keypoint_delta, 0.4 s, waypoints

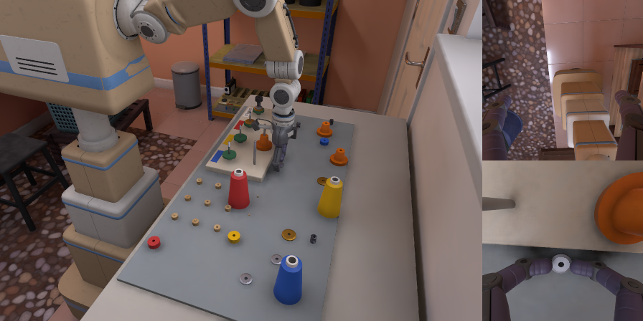R 113 611 792, 1 100 0, 31 0 95, 19, tips 0 -20 130, 0 16 130. L -448 423 1423, 0 100 0, 94 0 -35, 126, tips 0 75 146, 0 -74 147. Base. Camera 1480, 0 60 80, 100 0 0

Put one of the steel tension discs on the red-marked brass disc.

R501466503503499515494499486t500504499i500494498 L500500500500500500500500500 B500500500
